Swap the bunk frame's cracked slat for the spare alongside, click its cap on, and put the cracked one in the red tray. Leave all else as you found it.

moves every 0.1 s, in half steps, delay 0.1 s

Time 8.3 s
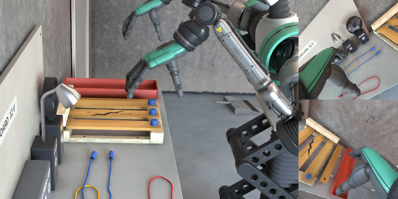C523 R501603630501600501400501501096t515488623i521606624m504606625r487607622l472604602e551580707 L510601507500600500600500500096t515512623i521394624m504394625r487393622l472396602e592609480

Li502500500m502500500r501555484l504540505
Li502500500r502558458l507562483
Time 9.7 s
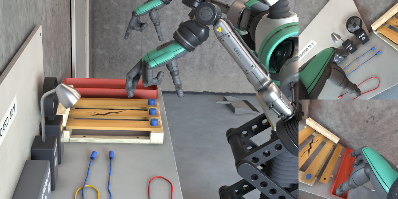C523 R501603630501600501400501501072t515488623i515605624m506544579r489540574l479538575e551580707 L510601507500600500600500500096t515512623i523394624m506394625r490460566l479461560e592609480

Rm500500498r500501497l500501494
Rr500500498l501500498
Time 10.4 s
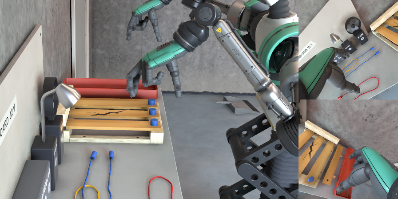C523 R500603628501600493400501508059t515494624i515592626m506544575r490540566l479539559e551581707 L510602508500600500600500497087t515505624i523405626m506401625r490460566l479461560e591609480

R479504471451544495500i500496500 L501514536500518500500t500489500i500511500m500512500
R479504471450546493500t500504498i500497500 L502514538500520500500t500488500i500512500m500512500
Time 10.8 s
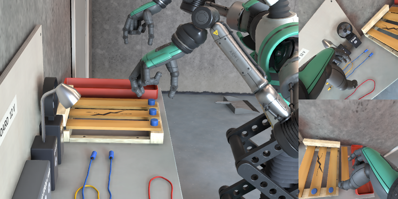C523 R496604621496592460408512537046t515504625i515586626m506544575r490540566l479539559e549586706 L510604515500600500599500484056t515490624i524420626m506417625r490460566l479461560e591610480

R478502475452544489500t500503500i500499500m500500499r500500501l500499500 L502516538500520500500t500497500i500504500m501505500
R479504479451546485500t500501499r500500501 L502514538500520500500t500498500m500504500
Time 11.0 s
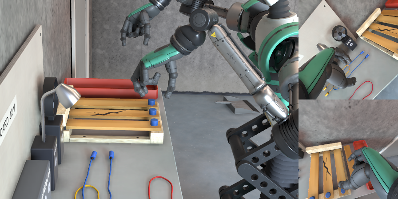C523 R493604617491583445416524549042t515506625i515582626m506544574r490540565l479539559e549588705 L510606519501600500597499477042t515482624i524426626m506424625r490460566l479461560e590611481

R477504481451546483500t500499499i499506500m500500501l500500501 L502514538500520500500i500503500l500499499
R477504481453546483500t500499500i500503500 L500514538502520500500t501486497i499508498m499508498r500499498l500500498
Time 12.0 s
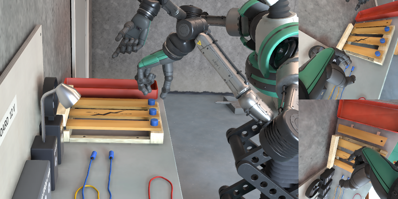C523 R480606607450534420489589545041t515508624i515585626m506544574r490540566l478539560e545601699 L510615540500600500582500442035t515478624i524428625m506429625r490460566l478461560e583615484

R482518491463544467500 L502514538502520500500
R484520490465544467500 L502514538502520500500
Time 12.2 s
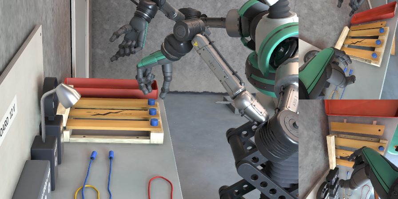C523 R477608606440530426507594532041t515508624i515585626m506544574r490540566l478539560e544604697 L510616544501600500577499436035t515478624i524428625m506429625r490460566l478461560e581616485

R487524492466544465500 L502516538500520500500
R489524492466544463500 L502514538500520502500
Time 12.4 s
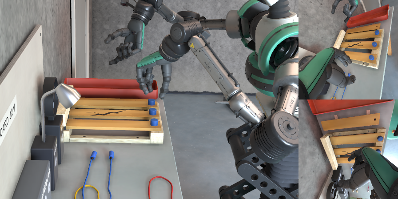C523 R475610605432528432523596517041t515508624i515585626m506544574r490540566l478539560e543606695 L510618548501600500572499430035t515478624i524428625m506429625r490460566l478461560e579618487

R491526491468546460500 L502514538502520502500
R492524489472546460500 L502514538502520500500
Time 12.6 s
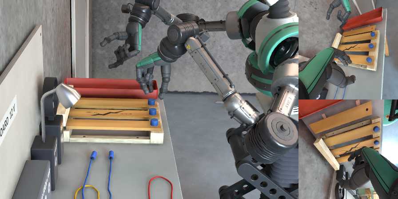C523 R474613605425531441538593500041t515508624i515585626m506544574r490540566l478539560e543608693 L510620553500600500566500425035t515478624i524428625m506429625r490460566l478461560e576619488

R494526489473544457500 L502514538500520500500
R496528488473544457500 L500514538500520500500
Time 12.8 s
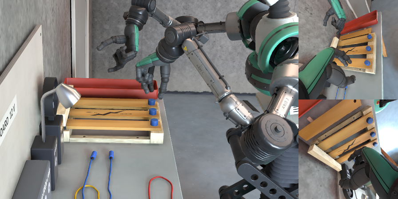C523 R473615604422535448547587487041t515508624i515585626m506544574r490540566l478539560e542610690 L510621556500600500562500421035t515478624i524428625m506429625r490460566l478461560e574621490

R498528488475544457500 L500514538500520500500
R500526486477544457500 L502514538500520500500
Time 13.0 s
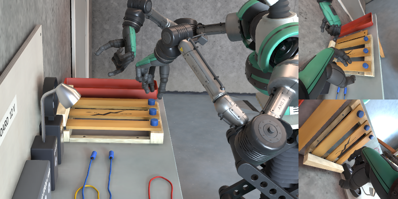C523 R472618603420543458557577471041t515508624i515585626m506544574r490540566l478539560e541612687 L510622560500600500556500417035t515478624i524428625m506429625r490460566l478461560e571622493

R502526484479544455500 L502514538502520500500
R504528483481546454500 L502514538502520500500
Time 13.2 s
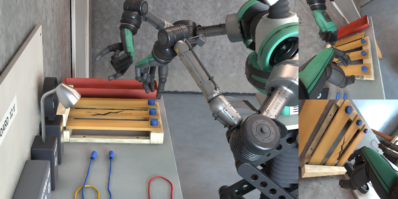C523 R472623602423555469563560450041t515508624i515585626m506544574r490540566l478539560e540613684 L510625565501600500548499412035t515478624i524428625m506429625r490460566l478461560e569624495

R506528483483546454500 L502516538500520500500
R506526483485544454500 L502516538500520502500
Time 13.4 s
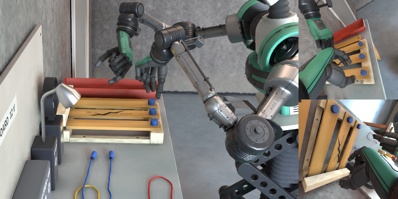C523 R473626600428566478562545436041t515508624i515585626m506544574r490540566l478539560e540614681 L510626569501600500541500409035t515478624i524428625m506429625r490460566l478461560e566625498

R507524481487544451500 L502516538500520502500
R509524478489544451500 L501520536502520500500
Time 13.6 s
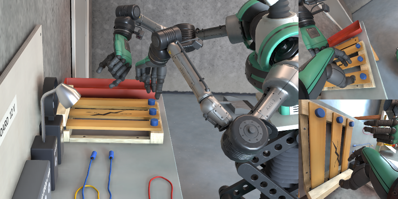C523 R474629599438577485557531424041t515508624i515585626m506544574r490540566l478539560e539615678 L510628574501600500534500406035t515478624i524428625m506429625r490460566l478461560e564626500

R509524478491544451500 L501522536502520500500
R509524478493544451500 L502522538500520500500
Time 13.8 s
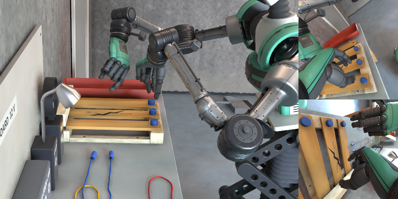C523 R475632597448585490550521416041t515508624i515585626m506544574r490540566l478539560e538615674 L510630577500600500528500404035t515478624i524428625m506429625r490460566l478461560e562628503

R511524478495546452500 L502526538500520500500
R511524476497544452500 L501532536500520502500
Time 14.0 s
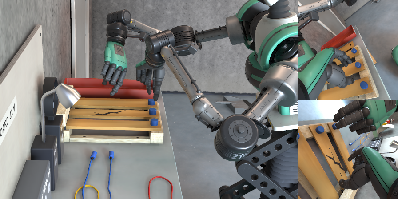C523 R476636595467594495535508407041t515508624i515585626m506544574r490540566l478539560e538615671 L510633582501600500519500402035t515478624i524428625m506429625r490460566l478461560e560629506

R509526476498538458500 L500534530500516502500
R505528479499532466500 L501534522502510500500
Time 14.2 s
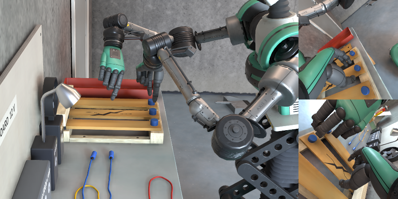C523 R478639592484599499520502402041t515508624i515585626m506544574r490540566l478539560e537615667 L510636586500600500511500401035t515478624i524428625m506429625r490460566l478461560e559630508

R502526488501518480500 L502528512502506500500
R501520494501506492500 L501518506
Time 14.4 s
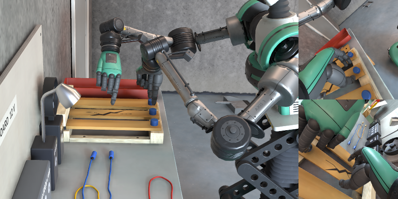C523 R479642590497600500508500400041t515508624i515585626m506544574r490540566l478539560e537616664 L510640588501600500507500400035t515478624i524428625m506429625r490460566l478461560e559632510

R500510500 L500508502
hold
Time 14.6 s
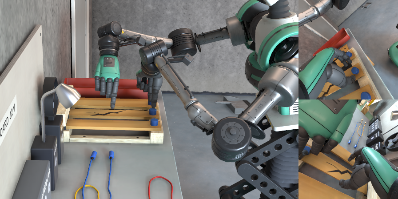C523 R480644589501600500505500400041t515508624i515585626m506544574r490540566l478539560e537616663 L510642589501600500506500400035t515478624i524428625m506429625r490460566l478461560e559633510

hold
hold
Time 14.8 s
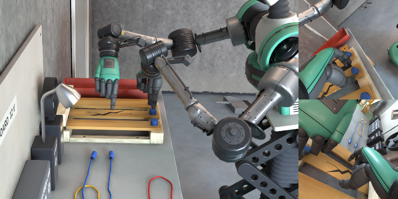C523 R480644589501600500505500400041t515508624i515585626m506544574r490540566l478539560e537616663 L510643589500600500506500400035t515478624i524428625m506429625r490460566l478461560e559633510

R500512500500500502500 L500510502498500500500
R500526500502500502500 L503520504
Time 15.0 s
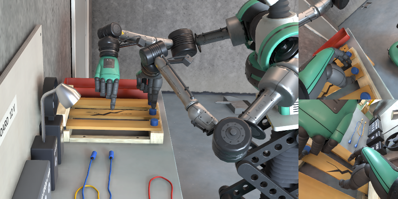C523 R480644589501600500505500400041t515508624i515585626m506544574r490540566l478539560e537616663 L510643589500600500506500400035t515478624i524428625m506429625r490460566l478461560e559633510

R500534500 L503526504498500500500
R500534500t500503500i500498500 L500524500t500496500i500502500m500503500
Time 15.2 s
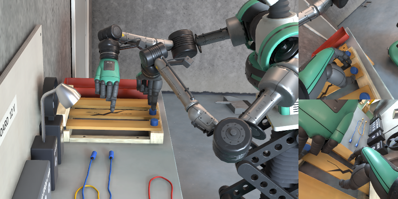C523 R479647589500600501505501400041t515508624i515585626m506544574r490540566l478539560e538617663 L510645589500600500506500400035t515478624i524428625m506429625r490460566l478461560e560634510

R500530500t500505500i500496500 L500522498t500494500i500504500m500505500
R500522500t500505500i500496500 L500518500t500494500i500504500m500505500
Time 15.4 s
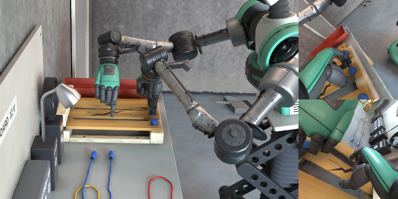C523 R479651589501600501505501400040t515509624i515585626m506544574r490540566l478539560e538619663 L510648589500600499506499400034t515478624i524429625m506429625r490460566l478461560e561634510

R500512500t500504500i500496500 L500510500t500495500i500504500m500505500
Rt500503500i500495500 Lt500495500i500504500m500505500
